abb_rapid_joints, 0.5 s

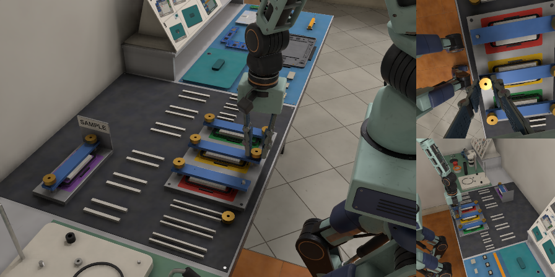R joints -42 24 -45 144 42 25 43, 318 -1 848, 0 0 -100, 99 12 0, 25. Torso joints 341. Base. Camera 129 751 1477, 30 -73 -62, -92 -38 0
MoveAbsJ [-41.5,23.9,-44.8,143.5,42.0,24.9,43.1], vmax, fine, tool0;
g_MoveTo 25.0;
Set_torso [340.9];
Set_base [0.0,0.0,0.0];

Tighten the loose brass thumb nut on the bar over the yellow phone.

MoveAbsJ [-54.8,31.8,-59.9,143.7,56.8,32.2,96.1], vmax, fine, tool0;
g_MoveTo 15.5;
